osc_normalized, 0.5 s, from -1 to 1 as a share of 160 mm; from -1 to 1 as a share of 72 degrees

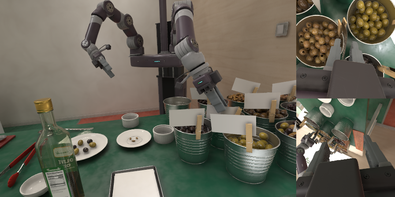R 456 -45 270, -3 73 -68, -61 -55 -57, 72. L 507 564 177, -7 52 -85, 100 8 -3, 22. Camera 1052 690 376, -75 -60 -29, -61 79 -7

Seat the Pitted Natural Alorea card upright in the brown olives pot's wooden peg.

[0.000, 0.000, 0.000, 0.000, 0.000, 0.000, -0.54, 0.000, 0.000, -0.003, 0.000, 0.000, 0.000, 0.53]
